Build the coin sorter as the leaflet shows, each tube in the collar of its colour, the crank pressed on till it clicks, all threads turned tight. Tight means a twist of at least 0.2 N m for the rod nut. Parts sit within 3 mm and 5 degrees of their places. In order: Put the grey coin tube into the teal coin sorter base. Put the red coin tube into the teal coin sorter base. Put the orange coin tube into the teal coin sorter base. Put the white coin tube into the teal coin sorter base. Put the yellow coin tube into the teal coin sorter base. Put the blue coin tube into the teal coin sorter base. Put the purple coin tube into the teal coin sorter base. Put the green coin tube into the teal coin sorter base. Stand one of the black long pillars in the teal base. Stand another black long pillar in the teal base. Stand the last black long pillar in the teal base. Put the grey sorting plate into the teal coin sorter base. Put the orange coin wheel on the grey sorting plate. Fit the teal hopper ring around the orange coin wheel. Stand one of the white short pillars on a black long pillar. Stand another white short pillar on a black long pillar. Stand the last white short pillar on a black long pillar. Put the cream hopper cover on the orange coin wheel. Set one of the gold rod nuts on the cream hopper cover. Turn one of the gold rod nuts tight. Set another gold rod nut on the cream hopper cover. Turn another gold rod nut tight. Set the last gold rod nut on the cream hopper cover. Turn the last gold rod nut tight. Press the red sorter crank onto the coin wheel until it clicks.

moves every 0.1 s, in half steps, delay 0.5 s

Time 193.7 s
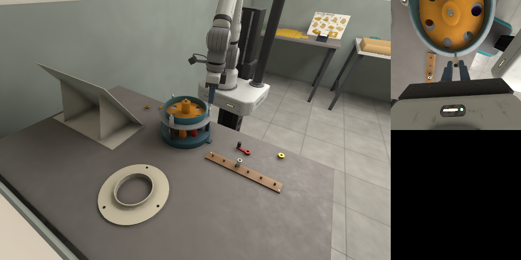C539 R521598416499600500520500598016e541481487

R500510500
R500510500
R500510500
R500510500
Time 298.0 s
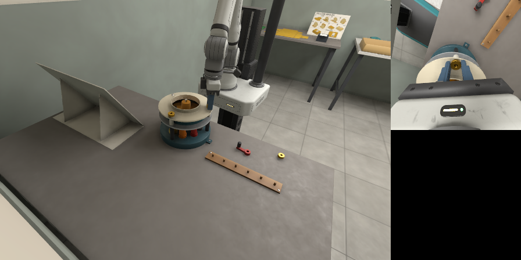C539 R520604417500600500492500400025e539482483

R500500500500616500500
R500500500500614500500
R500500500500614500500
R500500500500616500500
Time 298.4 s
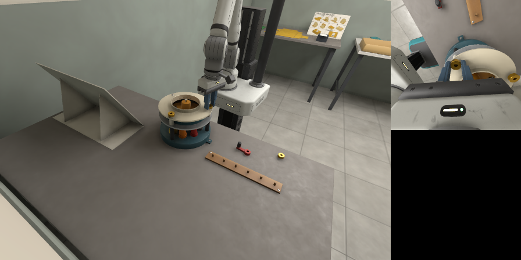C539 R520605417500600499421499439025e539482483

R500500500500616500500
R500500500500616500500
R500500500497614501500
R500500500497616501500
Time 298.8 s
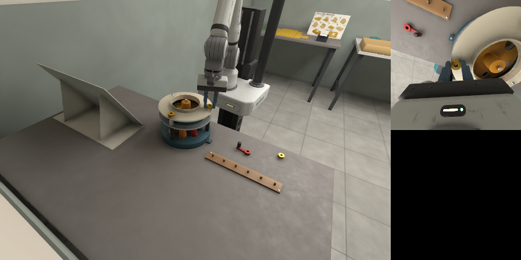C539 R520605417500600499402500518025e539482483

R500500500500616500500
R500500500498612499500
R500500500500468500500
hold
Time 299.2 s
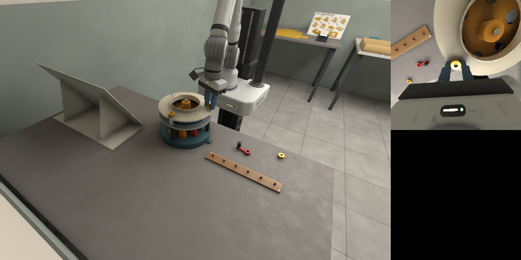C539 R520605417500600500447500585025e539482482

hold
hold
hold
R500500500500528500500
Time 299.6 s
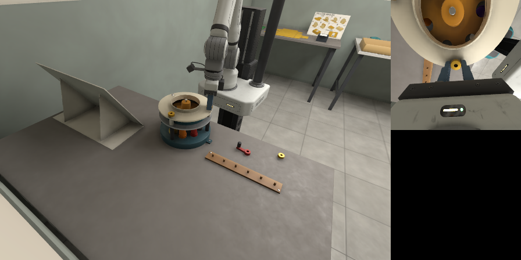C539 R520605417500600499525501597027e539482482

R500500500500554500500
R500500500500564500500
R500500500500558500500
R500500500499536502500
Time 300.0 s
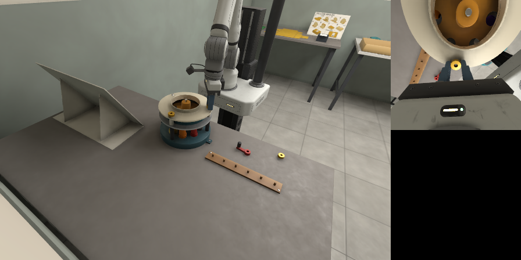C539 R520605417500600499491500600025e539482482

R500500500499514502500
hold
hold
R500500500500512500500
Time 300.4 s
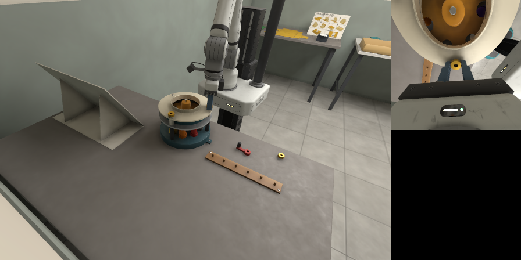C539 R520605417500600500520500598026e539482482

R500500500498522499500
R500500500498526499500
R500498500500524500500
R500498500500520500500
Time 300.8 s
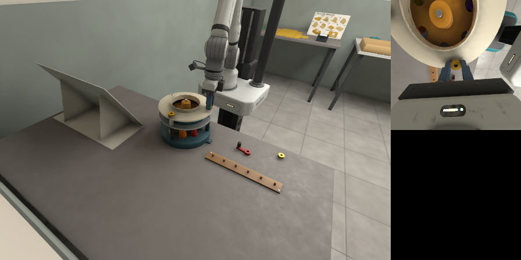C539 R520605417499600499536501593026e539482482

R500500500500516500500
R500500500500512500500
hold
R500500500500500500500
